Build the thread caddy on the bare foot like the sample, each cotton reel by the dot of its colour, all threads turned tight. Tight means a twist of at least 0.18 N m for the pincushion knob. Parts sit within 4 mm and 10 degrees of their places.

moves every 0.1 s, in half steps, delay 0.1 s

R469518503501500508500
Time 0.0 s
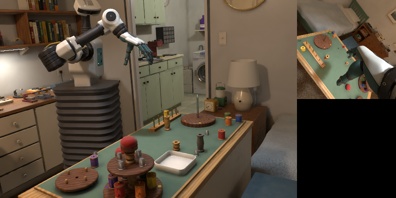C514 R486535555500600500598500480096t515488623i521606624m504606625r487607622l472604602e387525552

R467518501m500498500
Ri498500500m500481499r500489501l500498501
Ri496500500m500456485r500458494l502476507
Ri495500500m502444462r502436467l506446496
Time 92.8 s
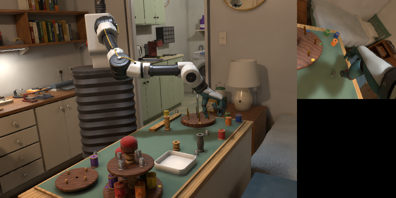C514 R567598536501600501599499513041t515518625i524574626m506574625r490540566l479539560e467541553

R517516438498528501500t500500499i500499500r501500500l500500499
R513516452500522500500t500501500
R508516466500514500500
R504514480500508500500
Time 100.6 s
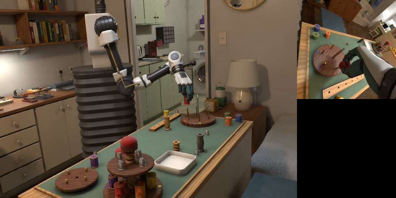C514 R544591592499600499531500405020t515529624i524563625m506566625r490543555l478542551e461574613

R503532503499500502500
R499532498
R497536497500500500500
R497546497
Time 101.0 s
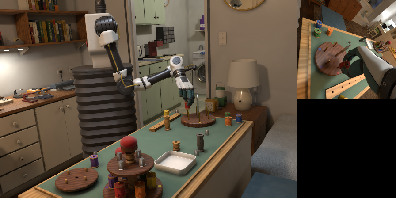C514 R545597593498600499531499405020t515529624i524563625m506566625r490543555l478542551e460574614

R497556497
R497550497
R499534496t500508498i499497499m500495498
R499518496t500503500i500499500m500498500
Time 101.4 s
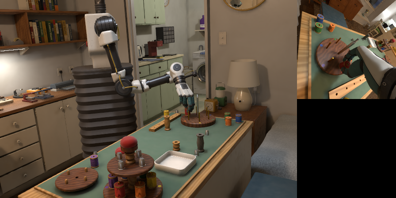C514 R545606593498600499531499405020t515529624i524563625m506566625r490543555l478542551e458574615

Rt500499500i500501500m500501500
Rt500497500i500503500m500503500
Rt500495500i500505500m500505500
Rt500493500i500509500m500507500r500498504l501498503
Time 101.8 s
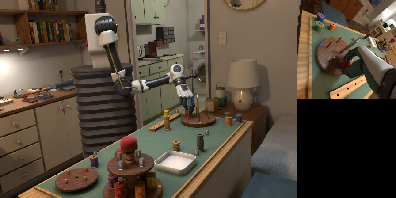C514 R545606593498600499531499405026t515526624i524565625m506569625r490543555l478542551e457575614

Rt500495500i500507500m500504500r500499503l501497504
Rt500498500r500498507l500499504
Rr500499504l500499503
hold
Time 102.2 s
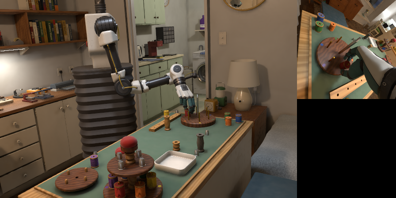C514 R545606593498600499531499405036t515521625i524572625m506573625r490540562l478540555e457575614

Rr500500502l501500502
Rr500500502l501500502
hold
Rr500500502l500500502
Rr500500502
Rl500500502
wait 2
R499488496
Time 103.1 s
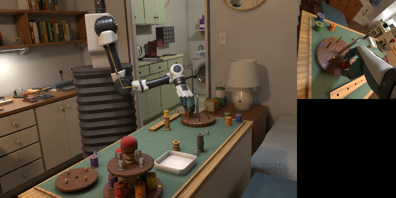C514 R545606593498600499531499405036t515521625i524572625m506573625r490540566l478539559e458575614

R499476496t500499500i500501500
R498460492500498500500
R495456485500496500500
R491448463500490500500
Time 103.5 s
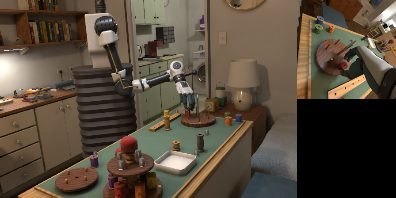C514 R545599592498600498532499405037t515521625i524573625m506573625r490540566l478539560e459574613

R486448441502484499500
R482448415502476499500
R481452403502472499500
R494460406499470498500
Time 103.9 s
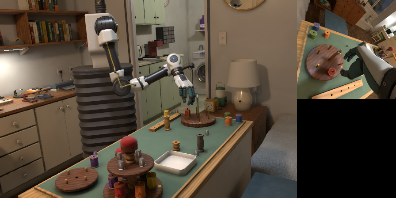C514 R542589579498600499546500411037t515521625i524573625m506573625r490540566l478539560e455571592

R511474419499472498500
R537488436501472498500
R560502450502472499500
R584518466502472499500
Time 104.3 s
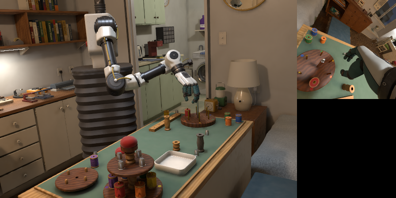C514 R549586566499600499562500421037t515521625i524573625m506573625r490540566l478539560e455562572

R598530478501474498500
R606538493501476498500
R606540499499478498500
R604542504499478498500
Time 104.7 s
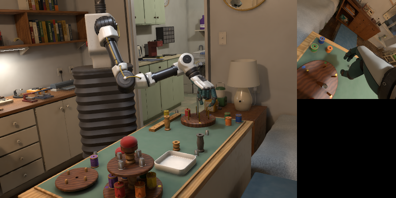C514 R569592564499600500574501433037t515521625i524573625m506573625r490540566l478539560e470562580

R597540504499480498500
R585536505501484498500
R571532506501486498500
R549528504499490498500
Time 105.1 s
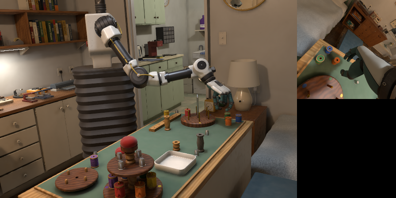C514 R586598564500600501581501441037t515521625i524573625m506573625r490540566l478539560e485558589

R530524503
R513514502499498498500
hold
R498502499
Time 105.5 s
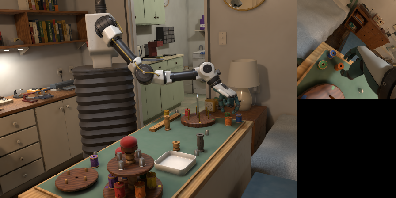C514 R591601565500600500583500444037t515521625i524573625m506573625r490540566l478539560e489556591

hold
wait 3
R497502497
R497504497
R497518497
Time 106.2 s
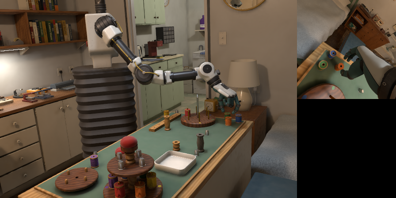C514 R590601565500600500583500444037t515521625i524573625m506573625r490540566l478539560e489556592

R495534497
R496546499
R498546499t500506500i500496500m500495500
R498538499
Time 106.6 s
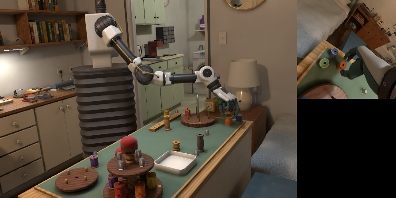C514 R590609565500600500583500444036t515521625i524573625m506572625r490540566l478539560e490557593

R498526499i500496500m500495500
R498514499t500505500i500496500m500495500
Rt500505500i500496500m500495500
Ri500496500m500495500
